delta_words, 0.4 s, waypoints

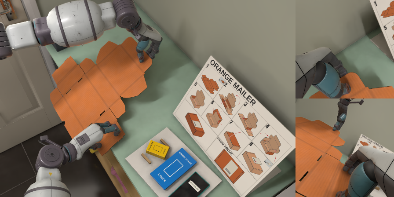R -165 1105 611, 40 84 36, 71 -53 46, 62, tips 22 17 153, 30 99 155, 6 99 154. L -11 969 902, -18 98 -12, -82 -21 -53, 7, tips 21 -41 153, 30 -69 154, 5 -67 154. Base. Camera 1932, 0 81 58, 100 0 0

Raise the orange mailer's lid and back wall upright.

R right 6 down 9 away 3 tipnear 4 tipleft 7 open 6t500495501i500500500m500501501 L left 6 up 6 near 4 tipaway 0 close 7t501483495i500507498m500503499 B500500500
